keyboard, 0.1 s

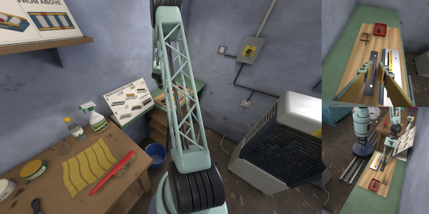R 87 654 1003, 35 84 41, 76 0 -65, 25. Base. Camera 1600, 0 65 76, 100 0 0

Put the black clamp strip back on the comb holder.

> f9 w1
